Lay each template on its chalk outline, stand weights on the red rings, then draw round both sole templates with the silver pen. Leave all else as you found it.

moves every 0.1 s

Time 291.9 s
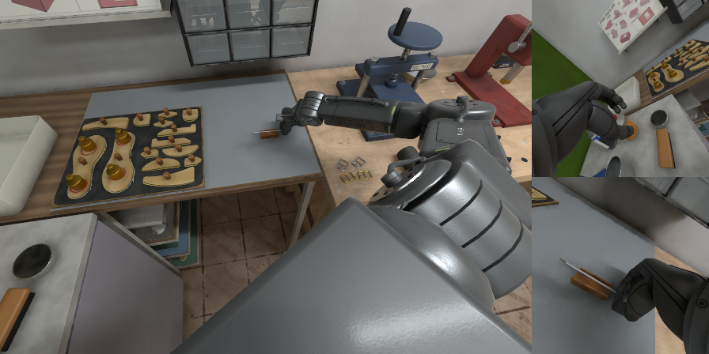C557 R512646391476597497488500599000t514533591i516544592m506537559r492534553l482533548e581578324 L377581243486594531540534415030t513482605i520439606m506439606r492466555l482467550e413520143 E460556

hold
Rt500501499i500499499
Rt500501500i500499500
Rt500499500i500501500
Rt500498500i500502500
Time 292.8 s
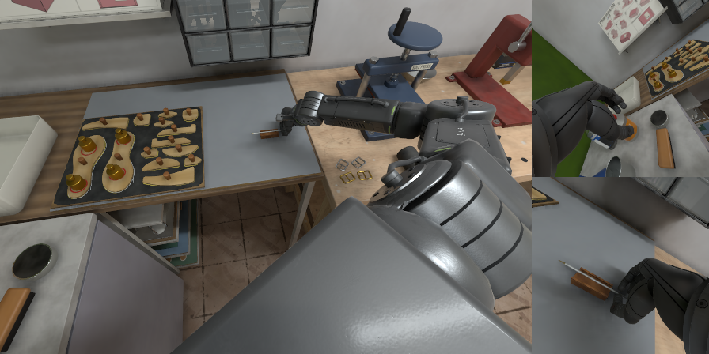C557 R512646391476597497488500599003t514527591i515550592m505536560r492534553l482533548e581578324 L377581243486594531540534415030t513482605i520439606m506439606r492466555l482467550e413520143 E460556

Ri499504500l500500501
Rm500500502r500500502l501500501
Rl501500501
hold
Rl500500501
hold
R500498499
R500495499
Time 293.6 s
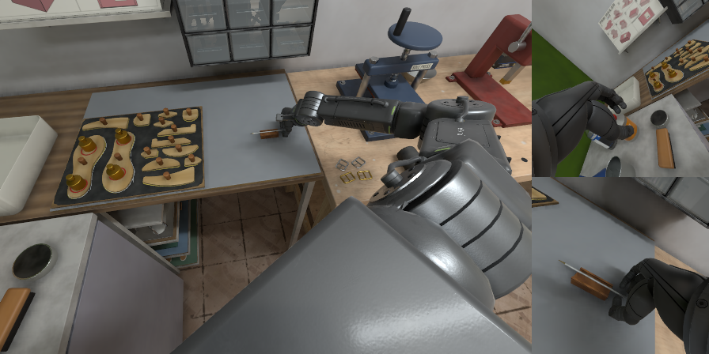C557 R512646391476597497488500599008t514524591i514554592m506536562r492534556l482533550e581578324 L377581243486594531540534415030t513482605i520439606m506439606r492466555l482467550e413520143 E460556

R500489499
R501483499
R501475499
R500469499
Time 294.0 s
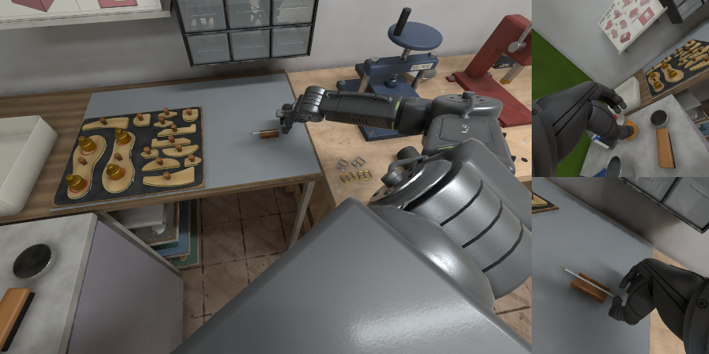C557 R512641391476597497488500599008t514524591i514554592m506536562r492534556l482533550e582575324 L377581243486594531540534415030t513482605i520439606m506439606r492466555l482467550e413520143 E460556

R500467489
R499472470
R499468463
R500453473
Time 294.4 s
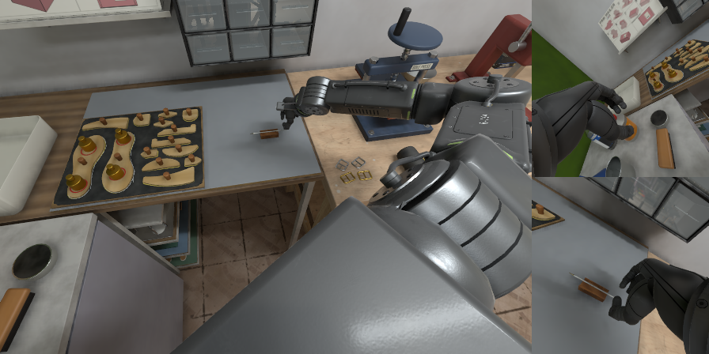C557 R512631384476597498488500599008t514525591i514554592m506536562r492534556l482533550e587566323 L377581243486594531540534415030t513482605i520439606m506439606r492466555l482467550e413520143 E460556

R499437489502495499500
R497429500507485497500
R494429492513474496500
R492433469518464496500e515433478
